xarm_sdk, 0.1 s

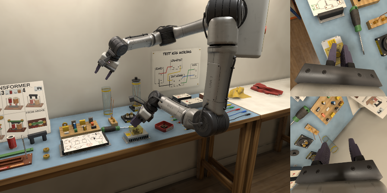R 636 113 1141, 57 8 -82, 76 34 56, 52. L 439 146 909, 65 23 -72, 33 -94 0, 15. Base. Camera -58 1043 1398, 41 -85 -32, -90 -43 -2
right.set_servo_cartesian([636.0, 112.8, 1140.5, 145.8, 7.5, 109.2])
right.set_gripper_position(470)
left.set_servo_cartesian([438.5, 146.3, 909.2, -179.9, -43.7, 19.4])
left.set_gripper_position(133)
base.move(0.0, 0.0, 0.0)

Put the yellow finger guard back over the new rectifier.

left.set_servo_cartesian([438.5, 146.1, 903.9, -179.9, -43.6, 19.4])
left.set_gripper_position(0)
base.move(-0.1, -0.1, 0.0)
